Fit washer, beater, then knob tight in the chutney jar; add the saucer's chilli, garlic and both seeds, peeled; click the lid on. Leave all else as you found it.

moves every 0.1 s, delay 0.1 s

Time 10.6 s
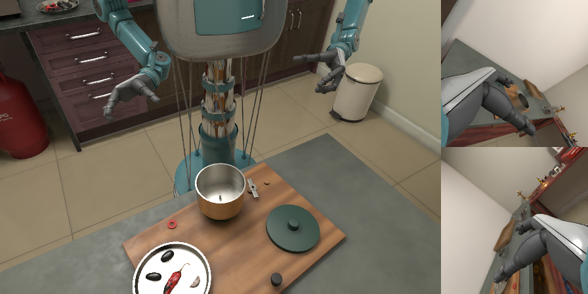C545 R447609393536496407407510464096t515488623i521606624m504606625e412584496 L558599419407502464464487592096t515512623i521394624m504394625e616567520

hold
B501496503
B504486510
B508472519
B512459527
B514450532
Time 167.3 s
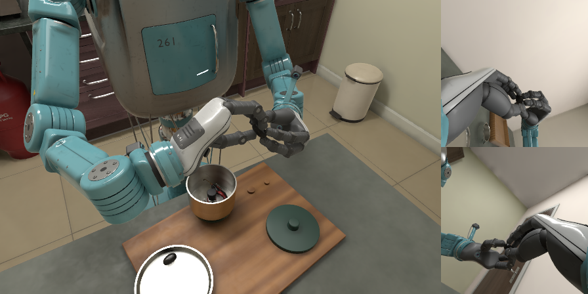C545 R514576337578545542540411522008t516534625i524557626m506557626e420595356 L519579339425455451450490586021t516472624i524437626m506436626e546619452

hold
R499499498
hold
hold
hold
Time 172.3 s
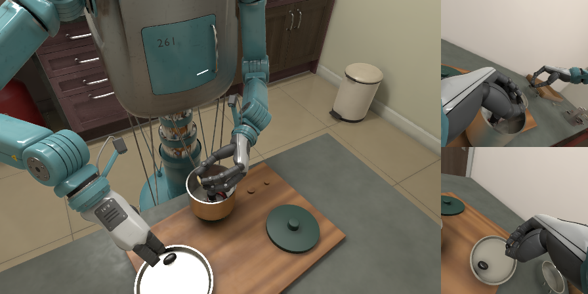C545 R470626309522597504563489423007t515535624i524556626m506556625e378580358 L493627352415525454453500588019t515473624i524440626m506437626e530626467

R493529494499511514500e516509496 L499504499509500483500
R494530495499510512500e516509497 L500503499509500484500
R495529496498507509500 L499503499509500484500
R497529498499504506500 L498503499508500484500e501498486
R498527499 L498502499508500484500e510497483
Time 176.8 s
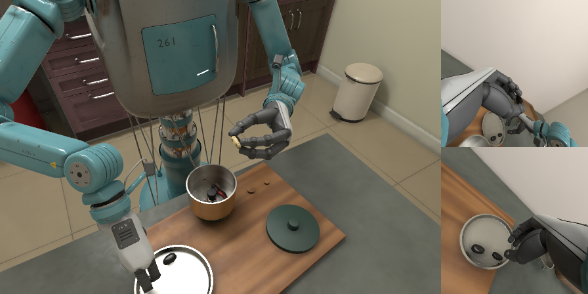C545 R466638306500600500549500413017t515531624i523562625m506563625e386586356 L511589344415489448449493586019t515473624i524440626m506437626e552618457

L511485491492499516500
L511486491492499516500
L510488493493499514500
L509489494494499512500
L505493496496499507500
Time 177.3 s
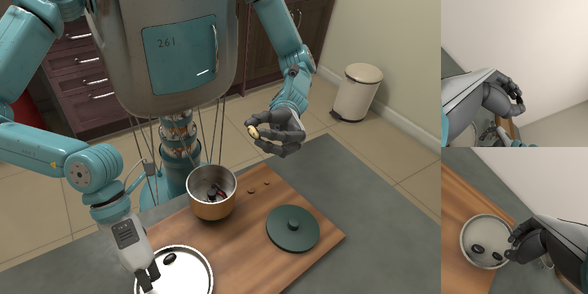C545 R466638306500600500549500413017t515531624i523562625m506563625e386586356 L517580340423459451450490586019t515473624i524440626m506437626e559612453

hold
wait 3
Ri501501500
Rt499495501i500507501m500497498
Rt499483503i498521503m499486486
Rt500468501i495533501m499482469
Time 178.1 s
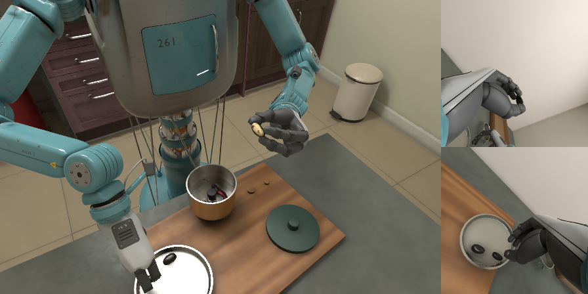C545 R466638306500600500549500413019t515530625i524564626m506562624e386586356 L518579339425455451450490586019t515473624i524440626m506437626e561610451

Rt500464498i495533498m500485458
Rt500473496i494522495m501495466
Rt500485497
Rm500500493
Ri499505498m500500497
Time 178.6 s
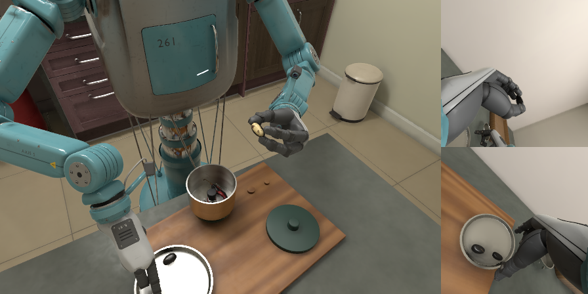C545 R466638306500600500549500413068t515490624i517601625m506544577e386586356 L518579339425455451450490586019t515473624i524440626m506437626e561610451

hold
hold
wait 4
R502493502500497496500t500507501i499499500
R505485504501493492500t500512501i499493500
R507479506501491489500t500515501i500489500
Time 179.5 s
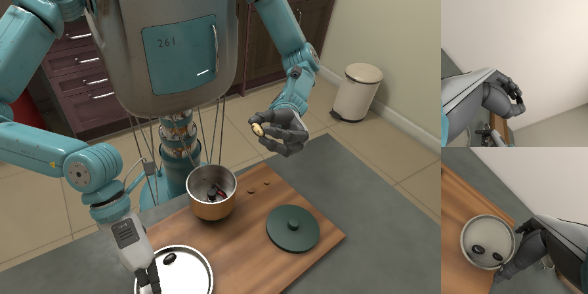C545 R467637307502600500551499414068t515489623i515601625m506544574e385585356 L518579339425455451450490586019t515473624i524440626m506437626e561610451

R509476506502489487500t500513496
R509475507502488486500t500512489i500491491
R509474506502489485500t500512483i500488483
R509475507502489485500t501509486i501489483
R510475507502488486500t501511492i501491490
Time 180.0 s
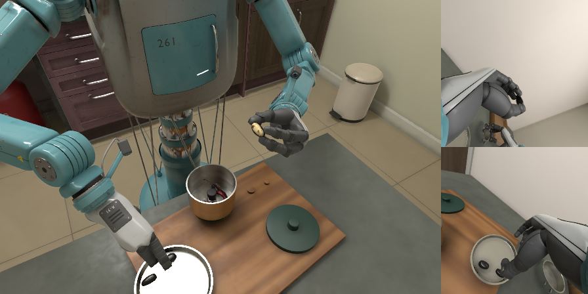C545 R472624310525597505565487425037t516511615i515582618m506544574e378580357 L518579339425455451450490586019t515473624i524440626m506437626e561610451

R510475507502488486500t501511497i501490497e494491500
R509475506502489486500t501507499i501495500
R510476507502489486500t500502500i501495500
R511475507501488485500i501496500
R511476508500488485500i500496500
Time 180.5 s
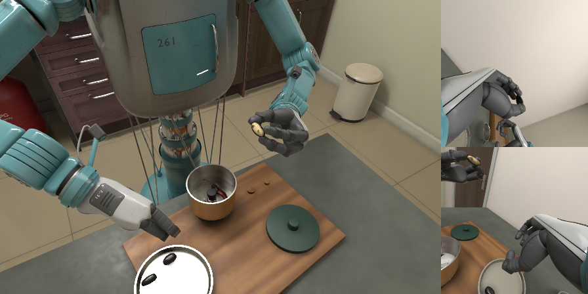C545 R478610314547587516574471440018t517524606i517570608m506544574e376577358 L518579339425455451450491586019t515473624i524440626m506437626e562609451

R512476508500488486500t500503500
R513477508499487487500i499500500
R513479508498487487500t500503499i500496499m500500499
R513480509498488487500t500501500i500499500m500500501
R513480509497489487500t500501499i500498499m501500500
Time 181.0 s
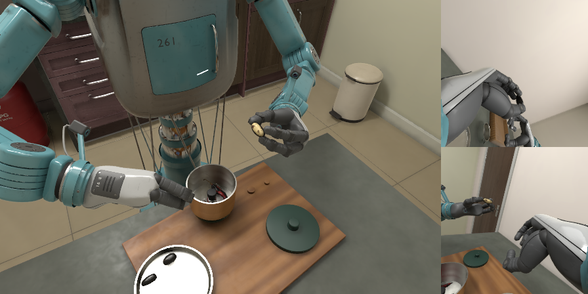C545 R485597319563573528576450458014t517526607i517567608m506544574e381584358 L518579339425455451450490586019t515473624i524440626m506437626e562610451

R514482509495489488500t501501500i500501500m500500501
R515484509495490488500i500501500
R515485510494490488500
R515486510493490489500
R515486510492491489500
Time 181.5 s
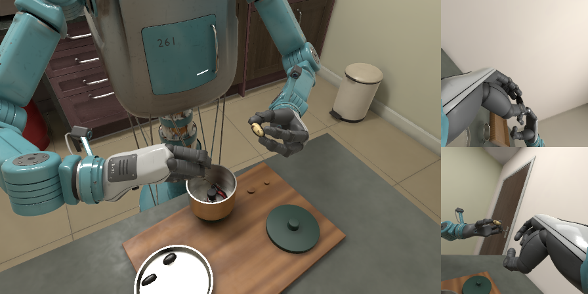C545 R493587324572560536569431478012t518527606i518566607m506544574e392591357 L518579339425455451450490586019t515473624i524440626m506437626e562610451

R516486510491491490500
R517486511490491489500
R517487511490490489500e525501496
R517488511490490489500e525499495
R517487511490491489500
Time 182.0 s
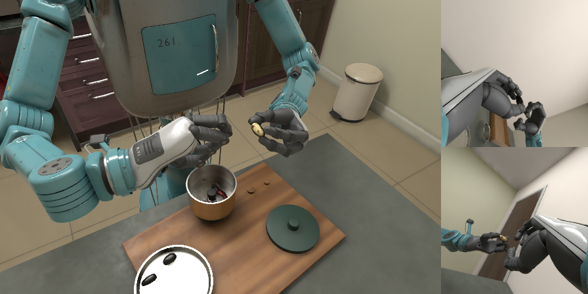C545 R502579330576551539555416503012t518527606i518566607m506544574e405594356 L518579339425455451450490586019t515473624i524440626m506437626e562610451

R518491511491492491500
R518495511493494493500
R516501509496497496500
R513505507
R507504504
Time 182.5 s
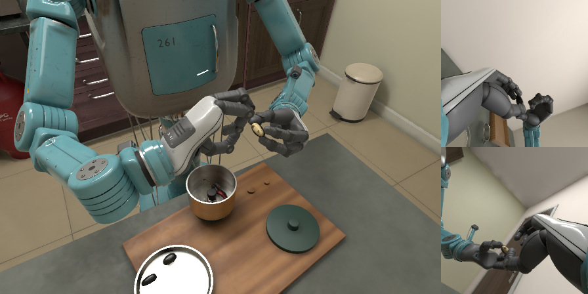C545 R512575336579545542540411522012t518527606i518566607m506544574e418594355 L518579339425455451450490586019t515473624i524440626m506437626e561610451

hold
hold
hold
R503502500499500505500t500501500i500499500
R505503500499501510500t500504499i500496499m500500498
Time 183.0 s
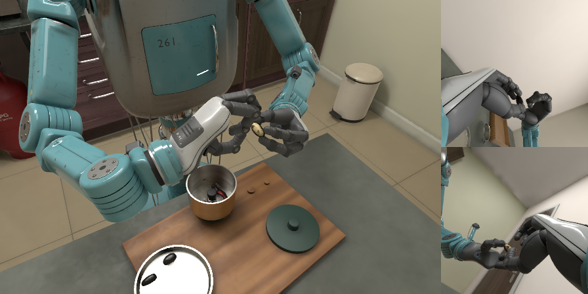C545 R514576337578546542541411522012t518527606i518566607m506544574e419594355 L518579339425455451450490586019t515473624i524440626m506437626e561610451

R505502500499501510500t500501500i500499500m500500499
R505502501499501508500t500505498i501495498m500500499
R505502501t500500501i500499501m500500501
R504502501t500502500i500498500
R502502501t501506498i501494498m500500498
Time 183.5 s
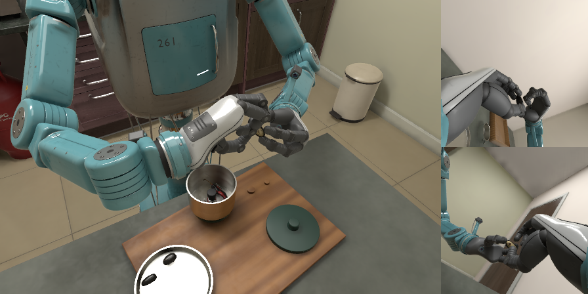C545 R516578337572557540553418522007t518531606i518563607m506543573e418591353 L518579339425455451450490586019t515473624i524440626m506437626e561610451

Rt500500501i500501500m500500501
Rt500498501i500502501m500500501
hold
hold
hold
Rt500503500i500497500
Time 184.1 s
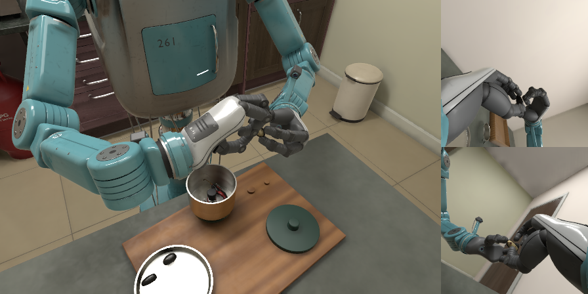C545 R517578337572557540552418522007t518531606i518563608m506543574e419591353 L518579339425455451450490586019t515473624i524440626m506437626e561610451

Rt500505500i500495500
hold
Ri501495500
Ri501495500
Rt500501500i501495500
Rt500498499i500499499
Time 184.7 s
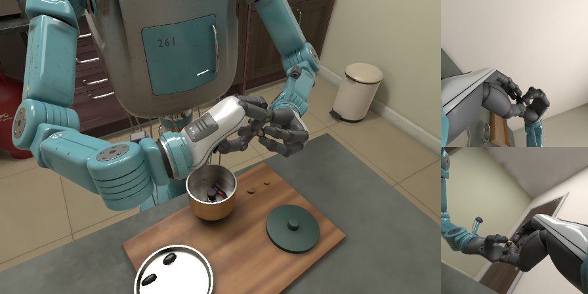C545 R517578337572557540552418522000t518536607i519557608m506543574e419591353 L518579339425455451450490586019t515473624i524440626m506437626e561610451

Rt500500499i500498498m500500498
Rm500500497
Rt500502499i500497499m500500497
Rm500500497
Rm500500497
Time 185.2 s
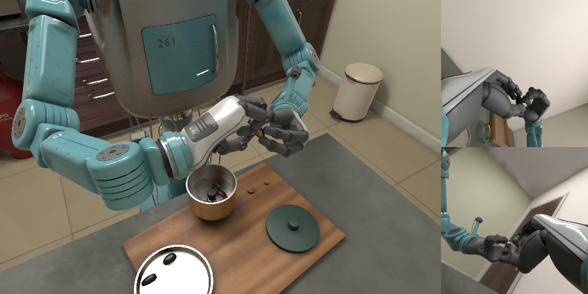C545 R517578337572557540552418522000t518536606i519555607m506543572e419591353 L518579339425455451450490586019t515473624i524440626m506437626e561610451

Rt500502500m500500497
Ri500498500m500500497
Lt501494499m500504498
L499499500t501496499m500503499
R501501501t500501500i500497499 L498498499t500499500i500501500m500501500
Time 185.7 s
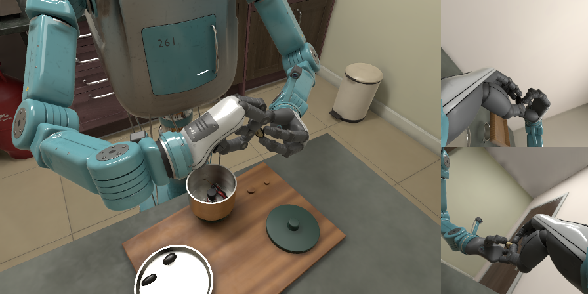C545 R517578337572557540552418522000t518537605i519553607m506544567e419591353 L518579339425455451450490586018t515472624i524441626m506437626e561610451

Rm500501499 L497498499t500501500i500499500m500499500
L497498499t500501500i500498500m500498500
Rt500502500 Lt500502500i500497500m500498500
Ri500499500 L499500499i500494500m500497500
Lt501500500i500494500
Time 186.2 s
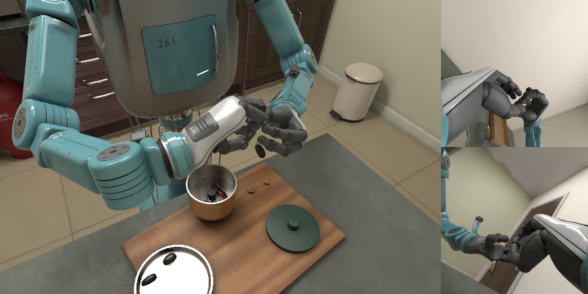C545 R517578338572557540553418522000t518538605i519551607m506544566e419591353 L517578339425455451450491586022t514474624i524439626m506435626e560611450

Rt500502500i500498500 Lt501494500i500506500m500506500
Ri500498499 Li500506500m500506500
Li499507499m500506499
Rt500502499i500498499 Lt500496500i499507499m500506499
Rm500500501 Lt500496500m500506500
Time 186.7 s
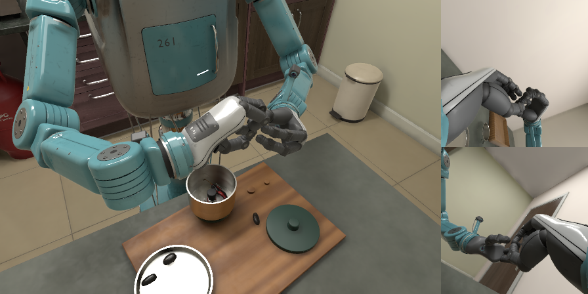C545 R517578338572557540553418522000t517539606i519551607m506544566e419591353 L517578339425455451450490586014t515469624i524441625m506439626e560611450

Lt500496500i500504500
Rm500499502 Lt500496500i500499500m500505500
R500500500 L500500500t500499500i500501500m500501500
Rm500500501 Lt500496499i499503499m500502499
Rt500501500 Lt500499500i500505500
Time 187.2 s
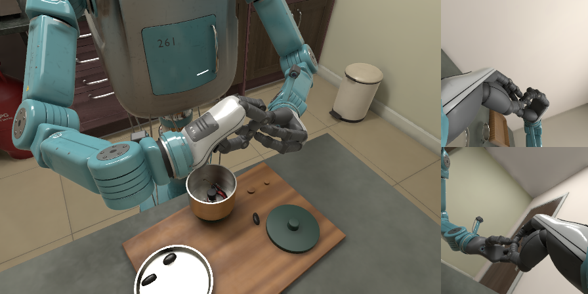C545 R517578338572557540552418522000t518539606i519551607m507543568e419591353 L517578339425455451450491586006t515466625i524444626m507444626e560611450

Lt500496499i500501499m500503499
L500500501t500492498i499503499m499505498
Lt500497499i499503499m500501499
Lt500494499i499506499m500503499
Lt501494498i499506498m500503498
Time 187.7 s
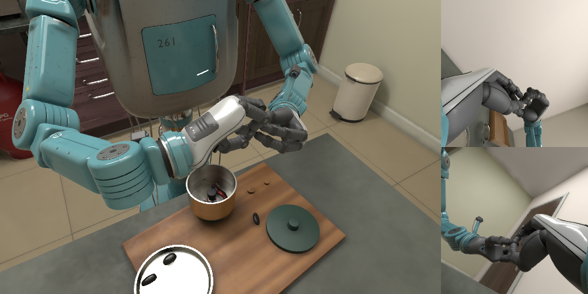C545 R517578338572557540552418522000t518539606i519551607m507544568e419591353 L518578339425455451450490586004t515464624i524446626m506445625e560611451

hold
Lt500496499i499503499m500502499
Lt500501500i500499500m500500501
Lt500502501i500498501m500498501
Ri500499500 Lt500503500i500497500m500497500
Lt500503500i500497500m500496500
Lt500504500i500496500m500496500
Rt500501499 Lt500505500i500491500m500494500
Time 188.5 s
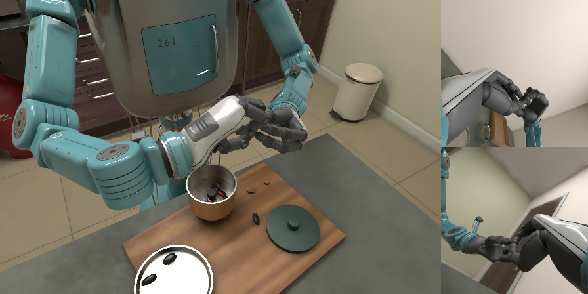C545 R517578338572557540553418522000t518539606i519551607m507544568e419591353 L517578339425455451450491586007t515466624i524444626m507443625e560611451

Lt500503500i500491500
Lt500501500i500495500
L500500500i500499500
Li500501500
Li500501500
R499499499t500502500i500498499 L501501501i500501500
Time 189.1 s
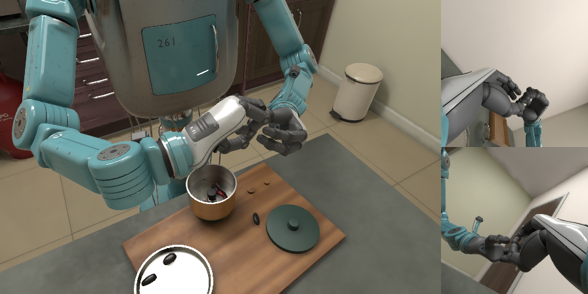C545 R517578338572557540552418522000t517539606i519551608m507544568e419591353 L517578339425455451450490586016t515469624i524437626m507438625e560611451

R494497497 L506503503
R490494495 L512507506
R489493494 L519511510
R491494494 L522513512
R495497497 L519510510
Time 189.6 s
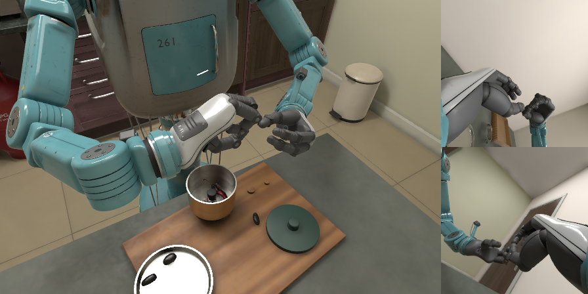C545 R513576336572557540552418522000t517539606i519551608m507544568e417590352 L523582342425455451450490586016t515469624i524438626m507438625e567607453

L513507507
L506504503
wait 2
Ri500499500
Rt501497505i499506508m500500504
Rt499484515i497523517m499503528
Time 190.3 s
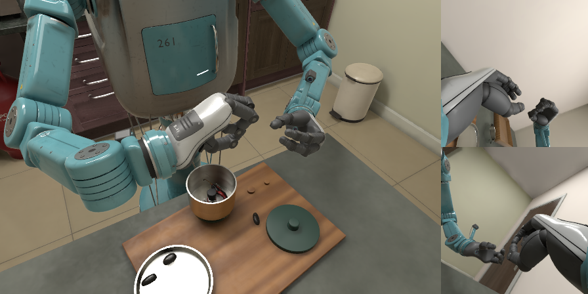C545 R512575335572557540552418522000t517539606i519551608m507544568e416590352 L528585345425455451450491586016t515469624i524438626m507438625e573602456

Rt498463518i502541518m498530552
Rt496456511i505545508m498557550
Rt499466503i505528500
Rt500482498i504515496m502531506
Rt501492498m502516499
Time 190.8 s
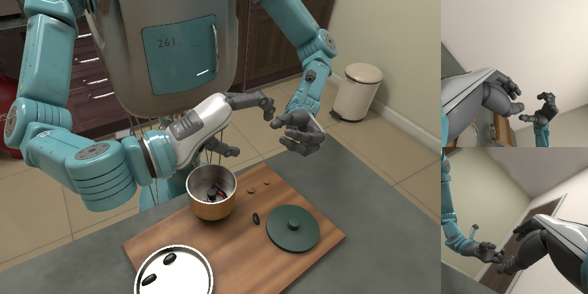C545 R512575335572557540552418522085t515495625i521600626m504590626e416590352 L528584345425455451450491586016t515469624i524438626m507438625e573602456

Rt500497499i502504499m502509500
Rm501506500
hold
hold
Li500499500
Lt500506502i500491502m499505496
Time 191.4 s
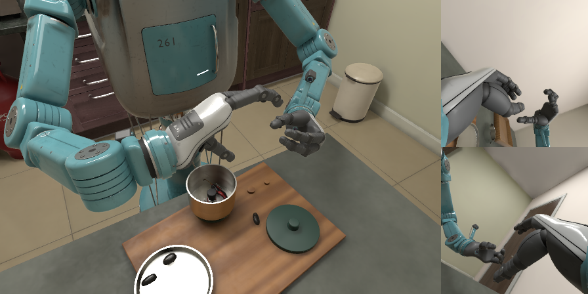C545 R512575335572557540552418522096t515488623i524606624m507606625e416590352 L528584345425455451450490586016t515469624i524438626m507438625e573602456

Lt500520503i498476503m498516482
Lt500534500i495466500m499519465
Lt500536497i495467496m501511461
Lt501525496i494479495m501502471
Li495490497m500500484
